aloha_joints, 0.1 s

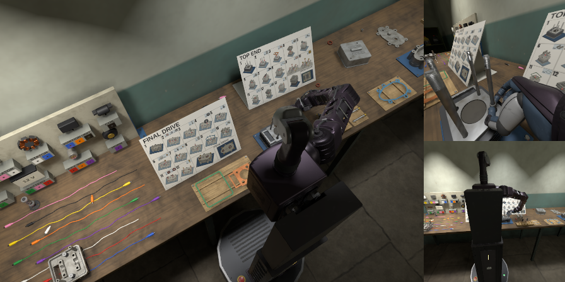R joints 61 63 -120 62 7 57 100, 379 -309 85, -33 63 -70, 88 48 1, 3, tips 15 27 91, 15 48 92, 5 37 53, -8 36 47, -19 35 43. Torso joints 794. Base. Camera -179 324 1407, 43 -20 -88, -51 -86 -5
[1.059, 1.094, -2.098, 1.079, 0.117, 0.988, 1.748, 0.03, 0.015, 0.027, 0.091, 0.015, 0.048, 0.092, 0.005, 0.037, 0.053, -0.008, 0.036, 0.047, -0.019, 0.035, 0.043, 0.794, 0.000, 0.000, 0.000]

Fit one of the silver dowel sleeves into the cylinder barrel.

[1.053, 1.089, -2.096, 1.073, 0.120, 0.986, 1.745, 0.00, 0.016, 0.035, 0.087, 0.017, 0.040, 0.087, 0.005, 0.038, 0.052, -0.009, 0.036, 0.047, -0.018, 0.035, 0.043, 0.794, 0.000, 0.000, 0.000]
